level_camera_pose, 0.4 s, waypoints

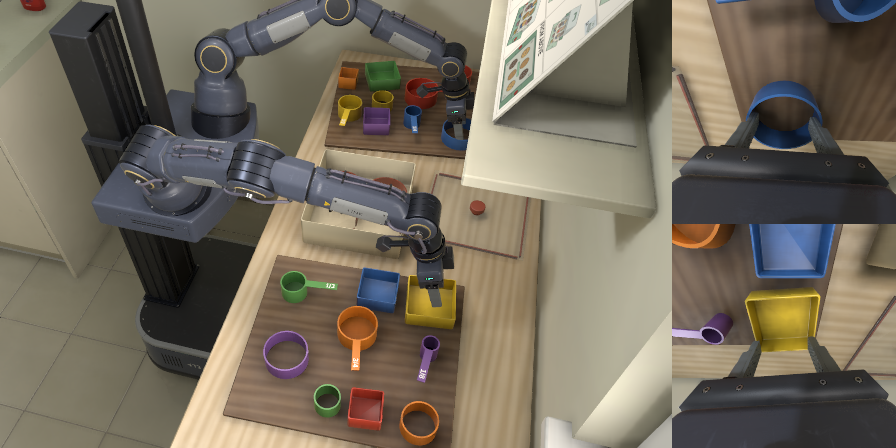R 212 1052 728, 24 97 -3, 11 0 99, 67. L 345 1102 1286, 24 97 -5, 19 0 98, 72. Base. Camera 1143, 0 76 65, 100 0 0
R553763432524597497511500599067 L586775572524597495519500598072 B500500500

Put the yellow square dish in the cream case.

L586765571524597496519500598075
